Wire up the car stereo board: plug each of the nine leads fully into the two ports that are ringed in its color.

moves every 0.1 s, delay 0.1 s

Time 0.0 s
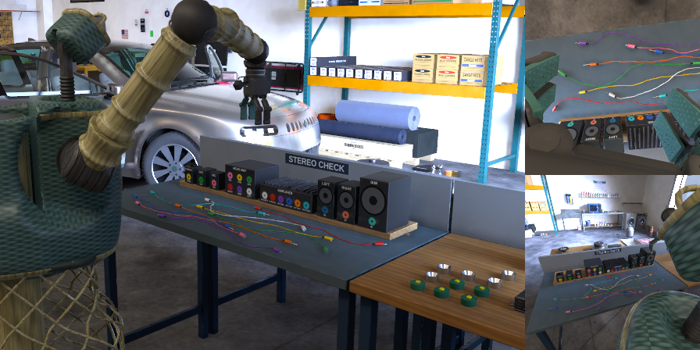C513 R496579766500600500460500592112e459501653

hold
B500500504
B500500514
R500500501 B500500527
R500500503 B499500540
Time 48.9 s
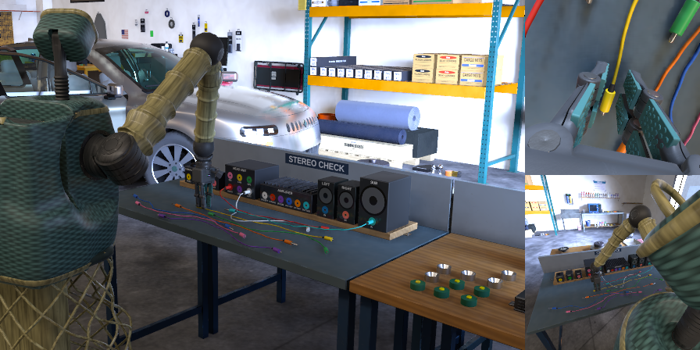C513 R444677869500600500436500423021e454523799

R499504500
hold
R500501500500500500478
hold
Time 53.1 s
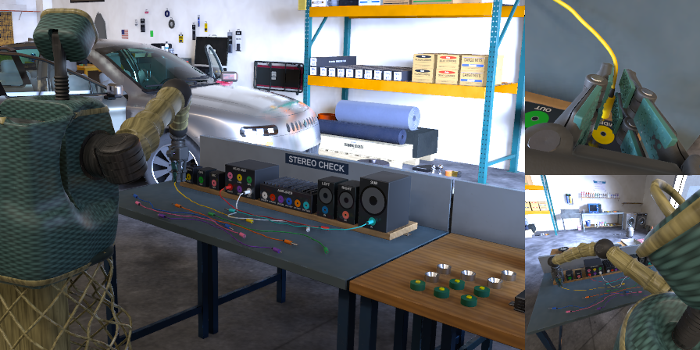C513 R409668944500600500427500568011e423564834

R501498505
R500498505
R500498505500501499500
R501498505
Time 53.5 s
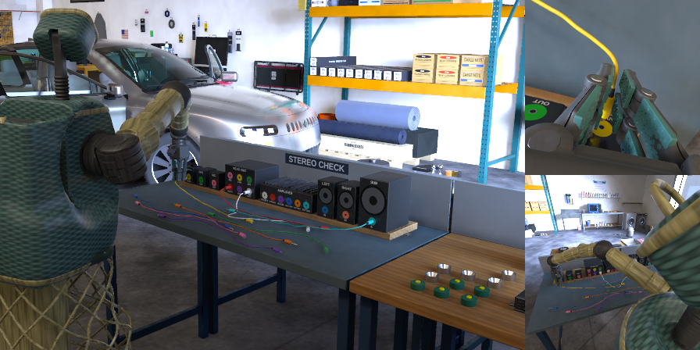C513 R410667946500600500427500568011e422566835

R502499504
R503499504
R504500503
R503500503
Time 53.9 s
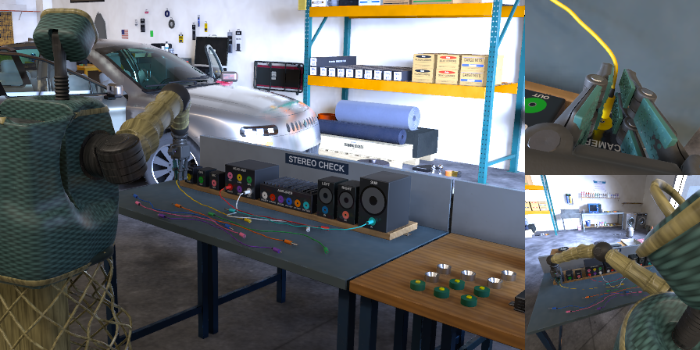C513 R411667948501600500427500569011e421568835

R503500504
R504500504
R505500505
R505500506
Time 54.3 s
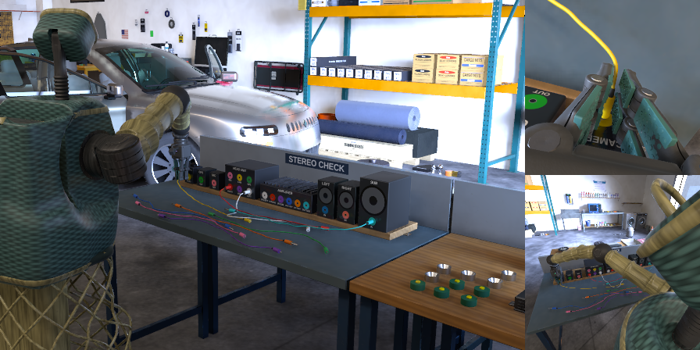C513 R412667949500600500427501569011e421570836

R505500506501500500500
R505500506
R507500507
R508500509
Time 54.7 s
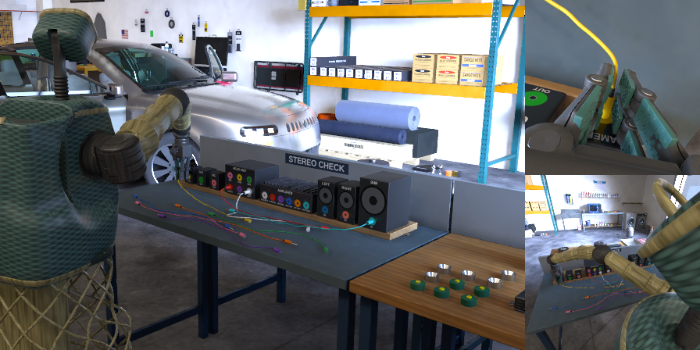C513 R412667950500600499428501569011e421572837

R510500511
R511501512
R501502502501500500500
hold
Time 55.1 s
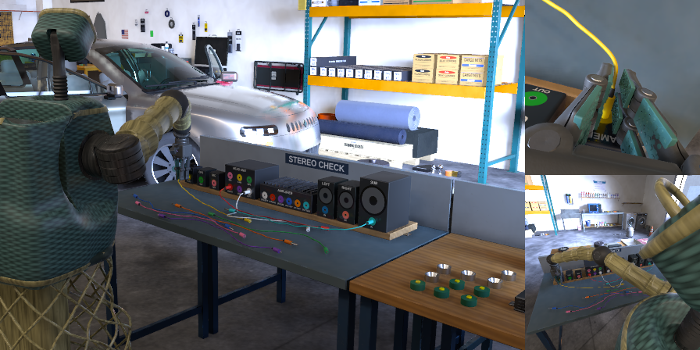C513 R412667950500600498428501569011e420575837

hold
hold
hold
hold
R501500500501499499500
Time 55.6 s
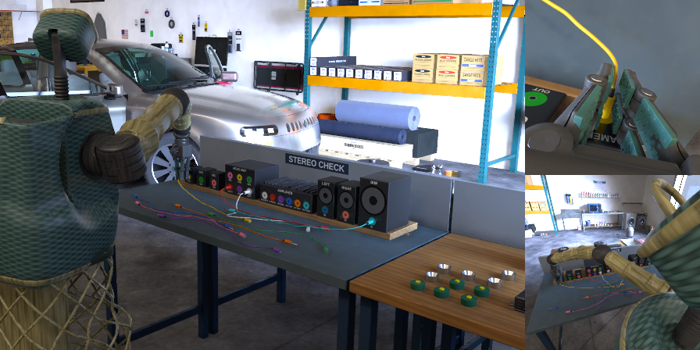C513 R412667950500600499428500569011e421572837

R500500498
R499500498501500500500
hold
hold
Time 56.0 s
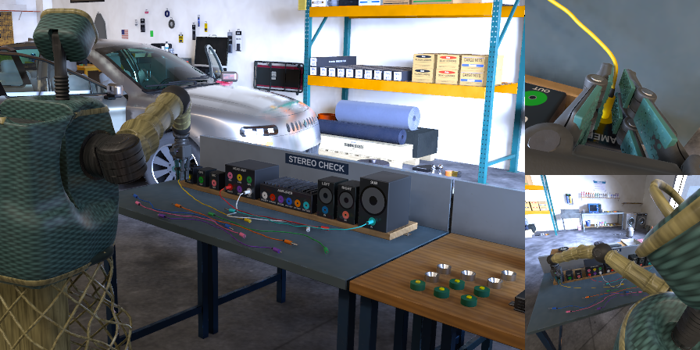C513 R412667950500600501427500568011e421570836

R500499500500500500500
hold
hold
hold
R499499499500500500519
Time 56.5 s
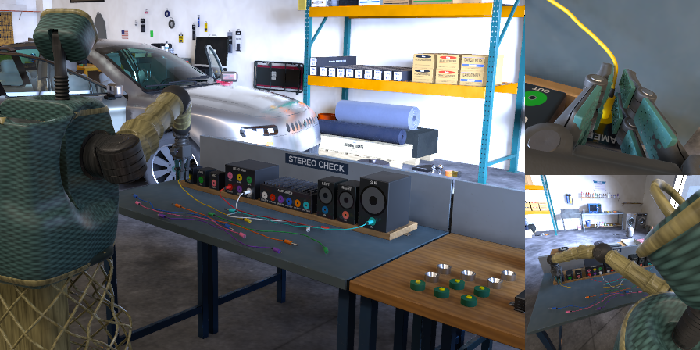C513 R412667950500600501427500568011e421570836

hold
R500500500
R500500500
hold
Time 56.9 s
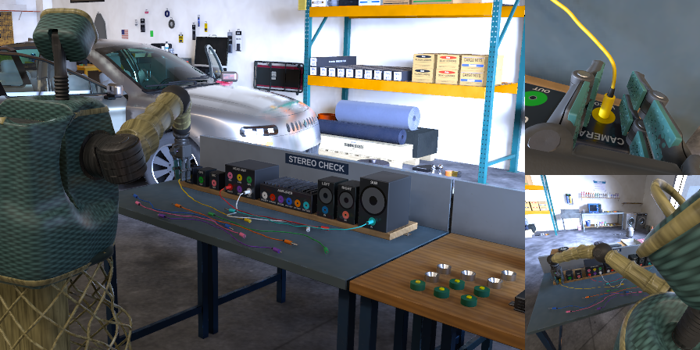C513 R412667950500600501427500568030e421570836

R498497497
R497493492
R498487483500497500500
R501483473500492500500
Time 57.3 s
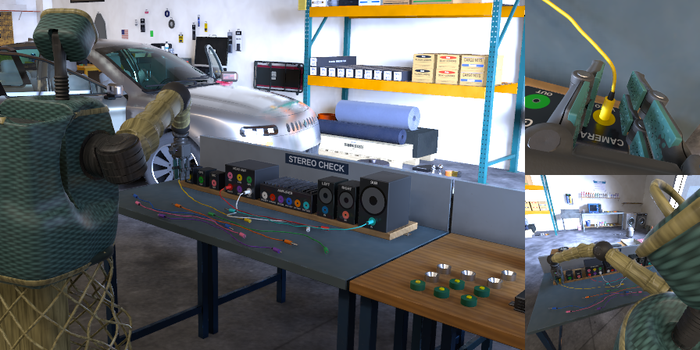C513 R411665947500600501427500568030e421567835

R507484464499486500500
R513489457499482500500
R517494454499481501500e533463474
R520497453499481501500e536469473
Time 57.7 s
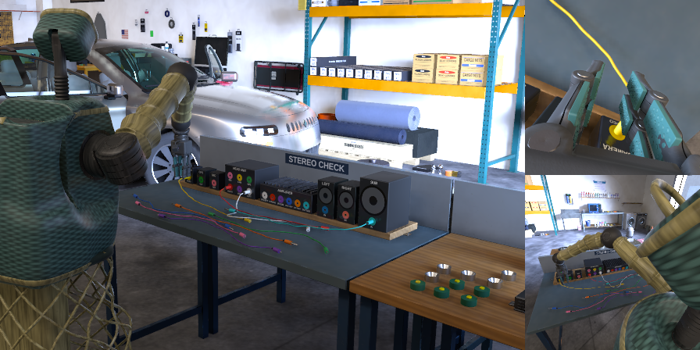C513 R415660931501600501414500550030e429548827

R522500454499481500500e534474473
R522502455499481500500
R522503455499480500500
R522503455499480501500
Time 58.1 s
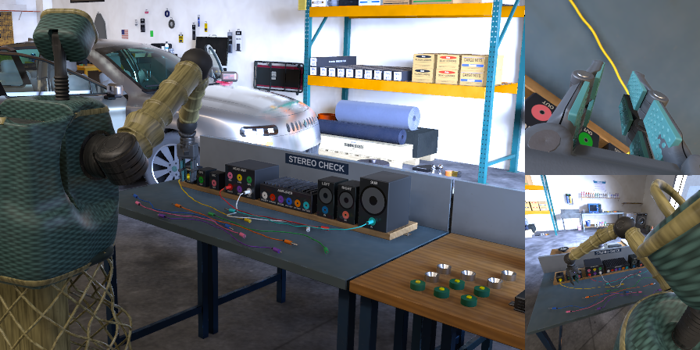C513 R424660911500600501403500524030e444536815

R523502455499481501500
R523503455499481500500e533488471
R522503455499481500500e533490471
R522503455499481500500e531491470
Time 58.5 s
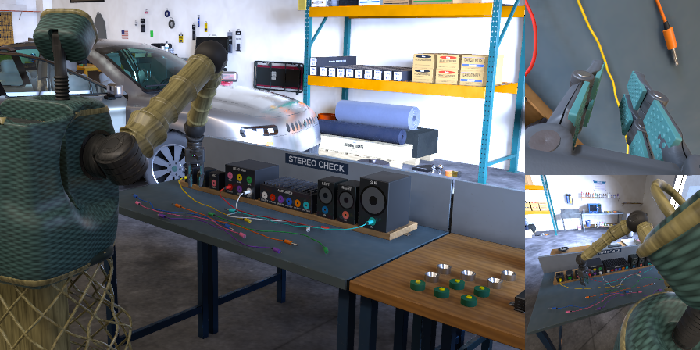C513 R434661891500600501400500494030e458529802

R522503456499481500500e530492469
R522503455499481500500e530494468
R522504455499481500500e529495467
R522505456500481500500e528497467
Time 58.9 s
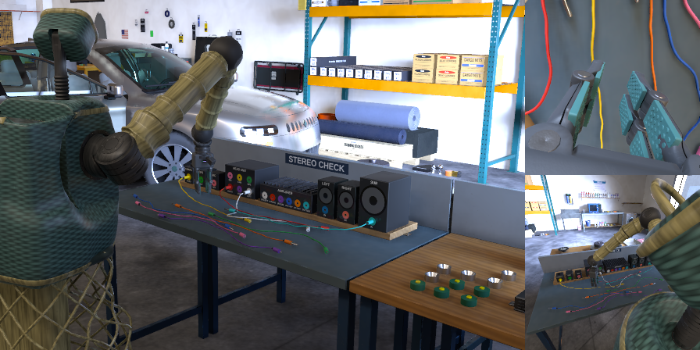C513 R444662871500600501406500465030e471525788

R522508456499481500500e527500468
R521510457499481500500e526502469
R519514462499483500500e523505474
R516516468500485500500e519507481
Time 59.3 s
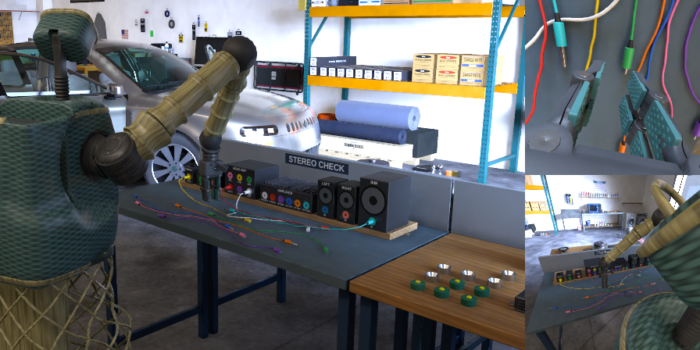C513 R453666852500600501420500440030e483524774

R511515478499489500500e513507489
R505511488499493500500e507505496
R502506495e503503500
R500502498500499499500e501501500
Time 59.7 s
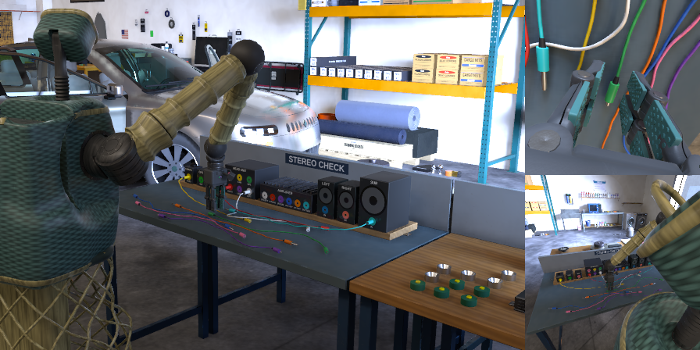C513 R458672844500600500430500429030e489527768

hold
hold
R500502500500501500491
R499506499
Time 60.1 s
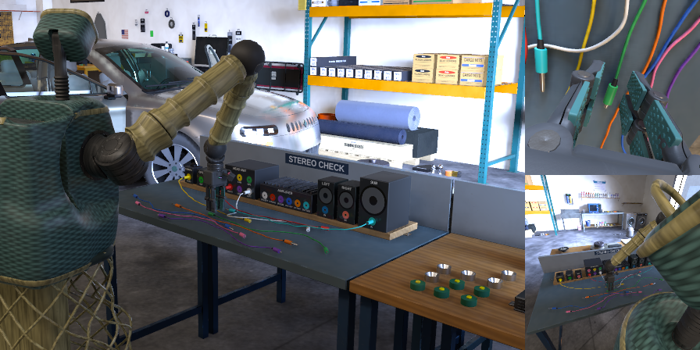C513 R458673844500600500430500428030e490527768

R499511498500502500500
R499514498
R499512499500501500500
R499508500
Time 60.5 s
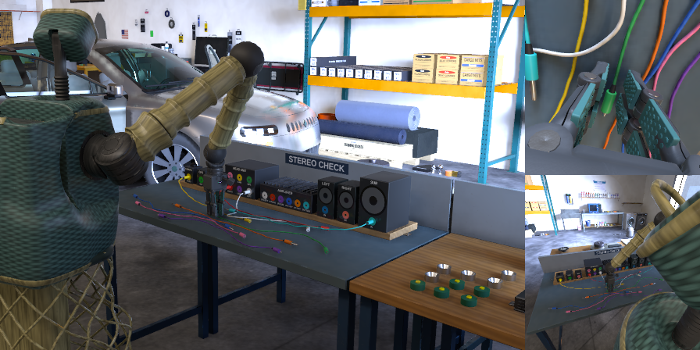C513 R457678843500600500429500430021e489529770

R500504500
hold
hold
R500501500500500500479
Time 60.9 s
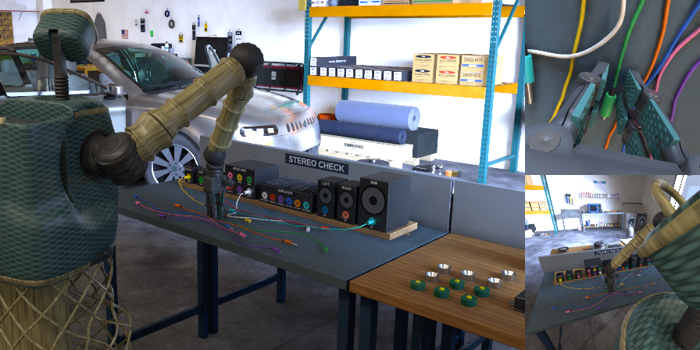C513 R457679843500600500428500430021e489530772

hold
hold
hold
hold
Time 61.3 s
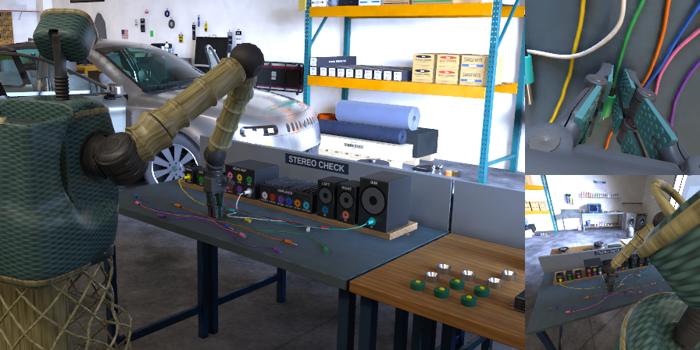C513 R457679843500600500428500430011e489530772

hold
R499497503
R497492507499501500500
R494484514499506500500
R491479520500512500500
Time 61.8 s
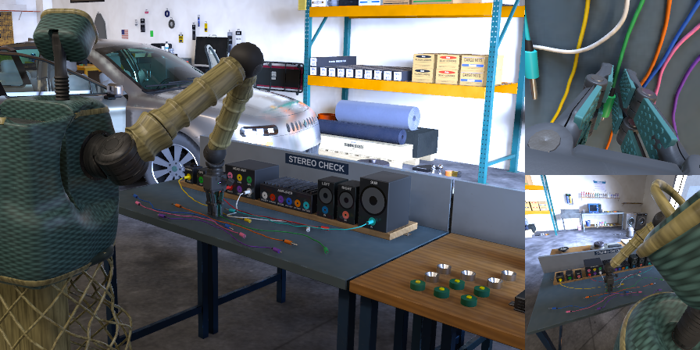C513 R457677845500600499427499432011e489530772

R489479527500516500500
R487483532500518500500e483495517
R486487536500519500500e482498521
R486490537500518500500e480499524
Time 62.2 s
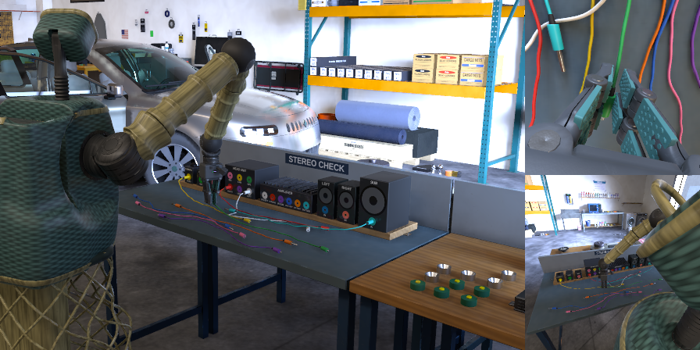C513 R452668857500600499412499452011e482526777

R486492537501518500500e478501525
R485494538501518499500e478502525
R485496538501518499500
R486497538501518500500
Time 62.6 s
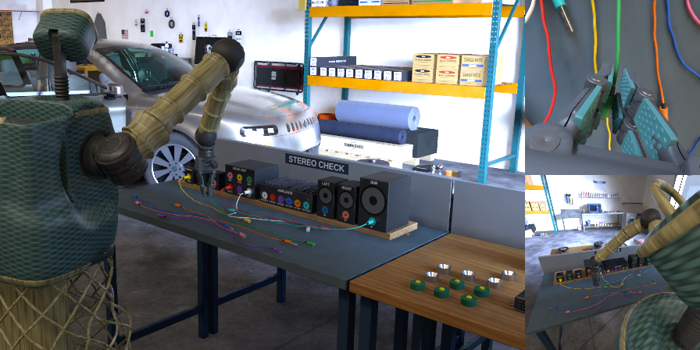C513 R445665874500600499403500478011e473527788

R485498537500518500500
R485498537500518500500
R485497538501518500500
R486497538501518500500
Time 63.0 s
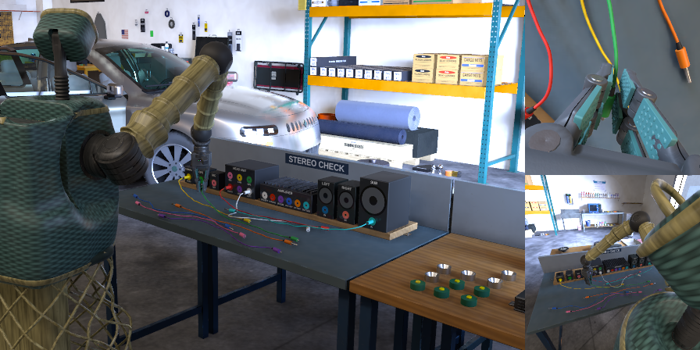C513 R439664890500600499400500505011e462529800

R486498537501518500500e477512523
R486498537501518499500e477513522
R485498537501518499500
R485497537501518500500
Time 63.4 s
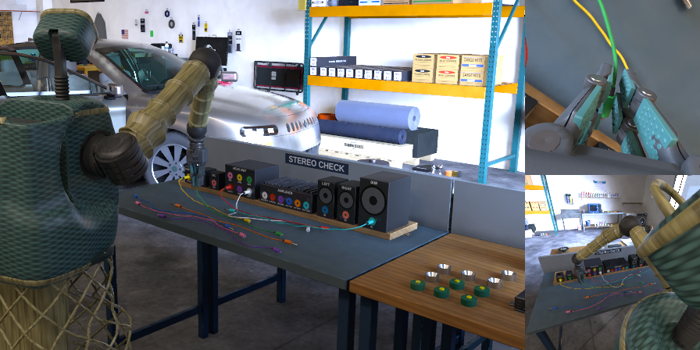C513 R433663907500600500405500533011e452535810

R485498538501518500500
R486501537500518500500
R488506534500517499500
R491510528501515499500
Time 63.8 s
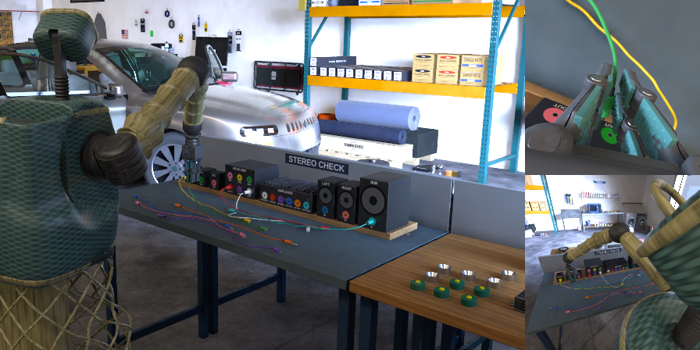C513 R427663923500600499418500557011e440543820

R495511517501511500500
R500510507501507500500
R502506501
R500502500
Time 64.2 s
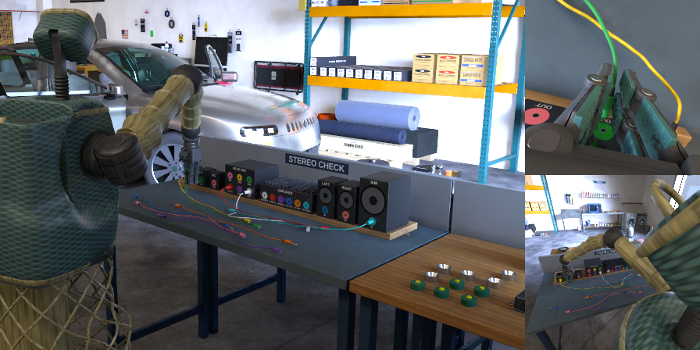C513 R425668930500600500428500569011e434550826

hold
hold
hold
R501499501
R501498504
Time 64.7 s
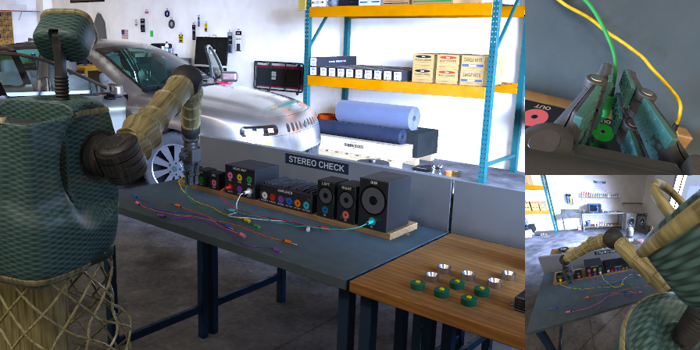C513 R425668930500600500427500569011e434551826

R500497505
R500497505
R501497505
R502499504
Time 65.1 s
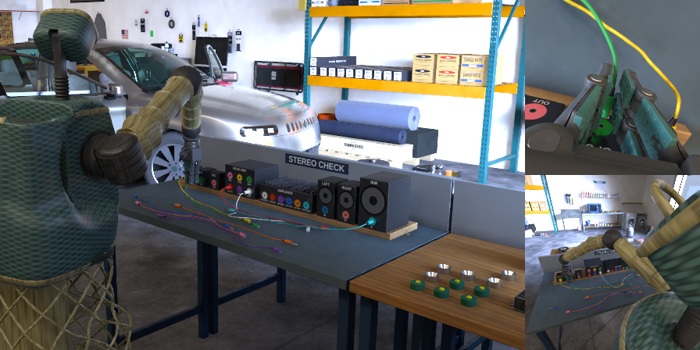C513 R425667932500600500427500569011e433552827

R503500504e504505501
R504500504
R504500504
R503500503
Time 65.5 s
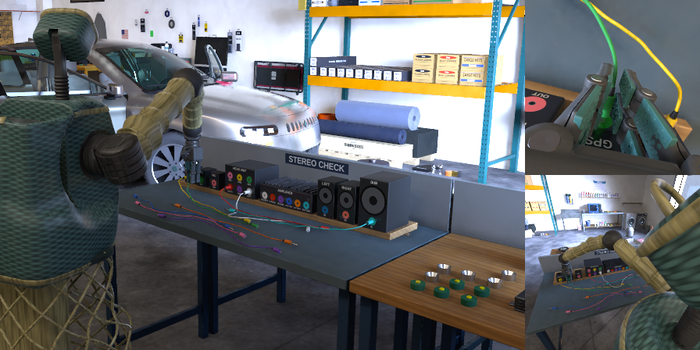C513 R426667934500600500427500569011e434554827

R504500504
R504500505
R505500506
R505500506
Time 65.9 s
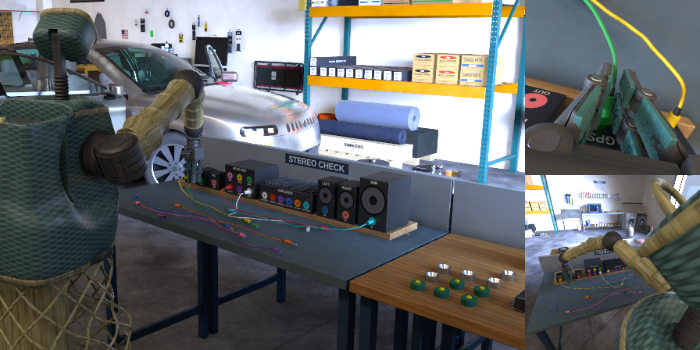C513 R427667935500600500428500569011e435555828

R505500506
R506500507
R507500509
R509500510
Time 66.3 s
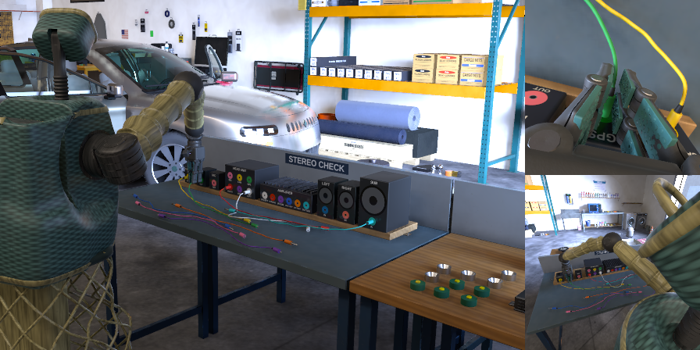C513 R428667935500600499428500569011e435557829

R510500512
R512501514
R501502502501500500500
R501502502502500499500
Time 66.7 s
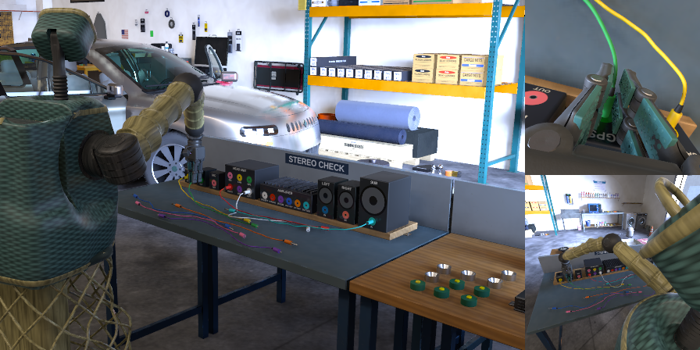C513 R428666935499600498428501569011e434559829

hold
R502501502
hold
hold
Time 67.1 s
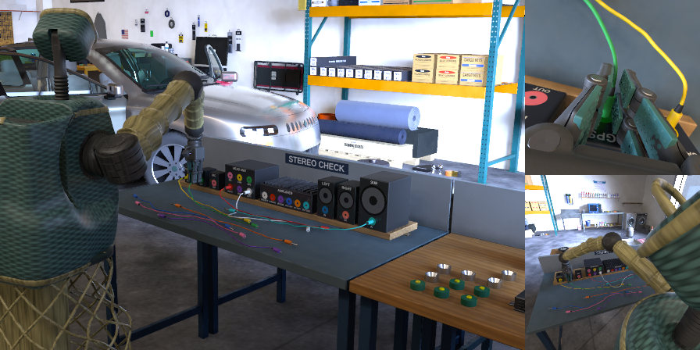C513 R428667935500600499428501569011e434556829

R501500501501500500500
R499500499
hold
hold
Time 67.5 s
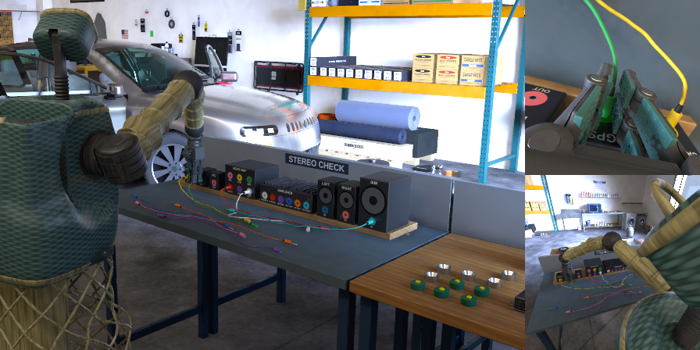C513 R428667935500600500428500569011e434555828

R499500499500500500519
hold
hold
hold
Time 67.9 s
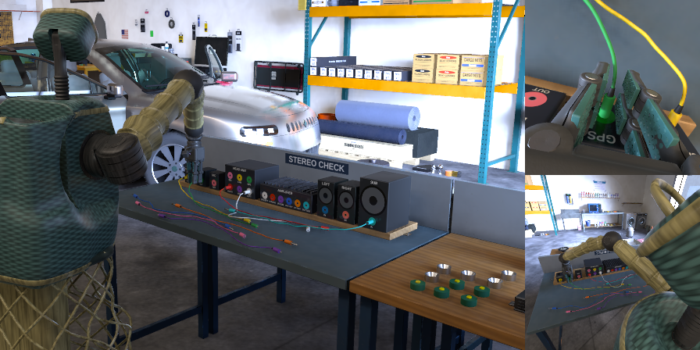C513 R428667935500600500428500569029e434555828

R500499499
R498496497
R496492493500499500500
R493487485500495500500
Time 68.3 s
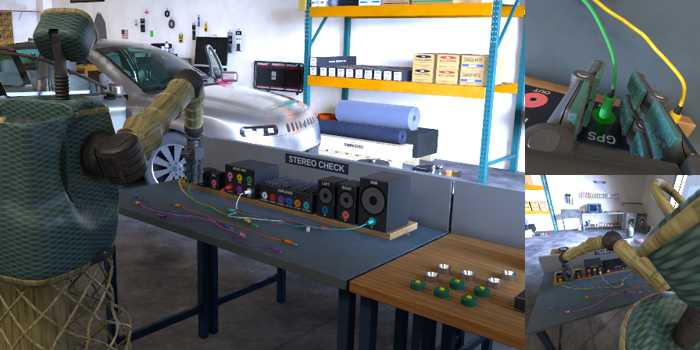C513 R427666935500600500428500569030e434554828

R491485476500490500500
R490487469500486500500
R490491465500483500500e513471480
R492495463500481500500
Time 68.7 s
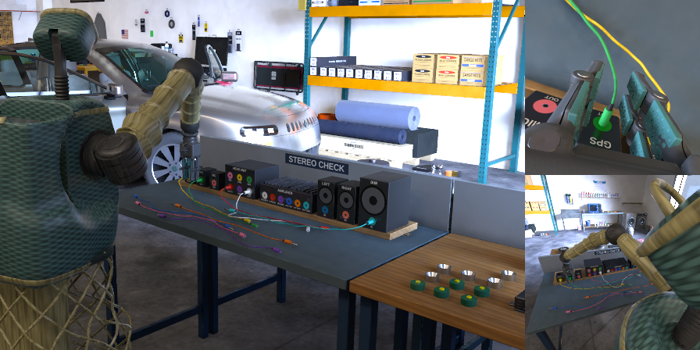C513 R424661925500600501419500559030e436543822

R493498462499481500500
R493499462499482500500
R494500462499482500500
R494502461499482501500e517485482
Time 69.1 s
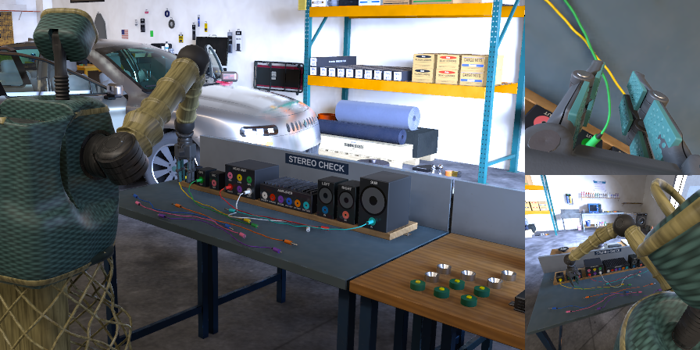C513 R421660909501600501406500534030e441531813

R495503462499482501500e518488482
R495503462499482500500e515488483
R494504462499482500500
R494503462500482500500
